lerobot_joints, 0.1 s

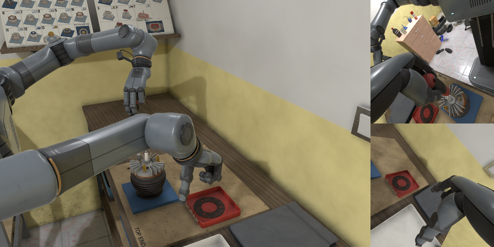R joints 108 114 -107 129 94 -46 16, 518 -340 283, 0 1 -100, 94 35 0, 71, tips 17 -13 122, 29 105 124, 6 43 74, -13 40 66. L joints 92 60 -64 97 138 -86 -63, 490 55 347, 0 0 -100, 58 82 0, 24, tips 19 -26 123, 26 -70 125, 6 -65 123, -14 -43 56. Torso joints 720. Base. Camera 223 -862 738, 40 81 -43, 89 -45 -2
{"right_j1.pos": 108.1, "right_j2.pos": 113.6, "right_j3.pos": -107.4, "right_j4.pos": 128.6, "right_j5.pos": 94.2, "right_j6.pos": -46.4, "right_j7.pos": 15.9, "right_grip.pos": 74, "right_thumb_x.pos": 16.5, "right_thumb_y.pos": -13.0, "right_thumb_z.pos": 121.8, "right_index_x.pos": 28.9, "right_index_y.pos": 104.6, "right_index_z.pos": 124.0, "right_middle_x.pos": 5.6, "right_middle_y.pos": 43.4, "right_middle_z.pos": 74.4, "right_ring_x.pos": -13.1, "right_ring_y.pos": 40.1, "right_ring_z.pos": 66.3, "left_j1.pos": 91.6, "left_j2.pos": 59.9, "left_j3.pos": -63.6, "left_j4.pos": 96.9, "left_j5.pos": 138.3, "left_j6.pos": -86.4, "left_j7.pos": -63.4, "left_grip.pos": 25, "left_thumb_x.pos": 19.2, "left_thumb_y.pos": -26.3, "left_thumb_z.pos": 123.3, "left_index_x.pos": 25.6, "left_index_y.pos": -69.7, "left_index_z.pos": 124.7, "left_middle_x.pos": 5.6, "left_middle_y.pos": -64.7, "left_middle_z.pos": 123.4, "left_ring_x.pos": -13.6, "left_ring_y.pos": -43.0, "left_ring_z.pos": 56.1, "t1.pos": 719.5, "forward.pos": 0.0, "left.pos": 0.0, "turn_left.pos": 0.0}

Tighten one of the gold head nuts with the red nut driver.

{"right_j1.pos": 108.2, "right_j2.pos": 113.7, "right_j3.pos": -107.3, "right_j4.pos": 128.9, "right_j5.pos": 94.1, "right_j6.pos": -46.5, "right_j7.pos": 16.0, "right_grip.pos": 74, "right_thumb_x.pos": 16.6, "right_thumb_y.pos": -13.0, "right_thumb_z.pos": 121.8, "right_index_x.pos": 28.8, "right_index_y.pos": 105.0, "right_index_z.pos": 124.2, "right_middle_x.pos": 5.6, "right_middle_y.pos": 43.5, "right_middle_z.pos": 74.5, "right_ring_x.pos": -13.3, "right_ring_y.pos": 40.1, "right_ring_z.pos": 66.0, "left_j1.pos": 91.6, "left_j2.pos": 60.6, "left_j3.pos": -63.6, "left_j4.pos": 97.7, "left_j5.pos": 138.3, "left_j6.pos": -85.9, "left_j7.pos": -62.6, "left_grip.pos": 10, "left_thumb_x.pos": 18.2, "left_thumb_y.pos": -31.8, "left_thumb_z.pos": 122.3, "left_index_x.pos": 25.1, "left_index_y.pos": -65.2, "left_index_z.pos": 124.2, "left_middle_x.pos": 5.6, "left_middle_y.pos": -63.2, "left_middle_z.pos": 123.4, "left_ring_x.pos": -13.5, "left_ring_y.pos": -43.1, "left_ring_z.pos": 56.0, "t1.pos": 719.6, "forward.pos": 0.0, "left.pos": 0.0, "turn_left.pos": 0.0}
